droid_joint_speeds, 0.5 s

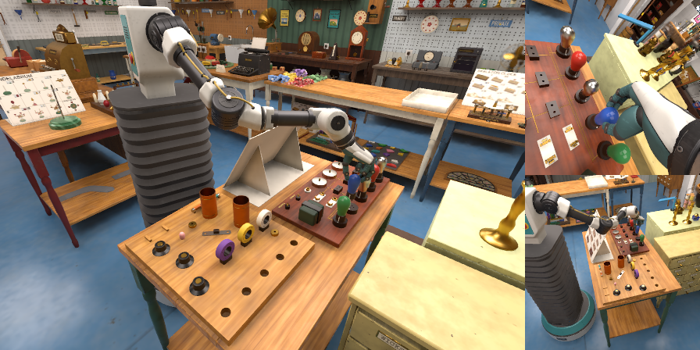R joints 11 55 65 42 -51 18, 423 -691 132, -1 -2 -100, 83 -56 0, 30, tips 15 23 124, 24 66 125, 7 69 126, -10 43 56, -22 42 51. Torso joints 445. Base. Camera -247 -1183 597, 45 73 -51, 85 -52 1

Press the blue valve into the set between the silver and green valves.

[0.09, -0.07, -0.12, -0.16, -0.01, 0.12, 0.85, 0.003, 0.000, 0.000, 0.000, 0.000, 0.000, 0.000, -0.002, 0.000, 0.000, 0.000, 0.000, 0.000, 0.000, 0.000, 0.000, 0.000, 0.000, 0.000]
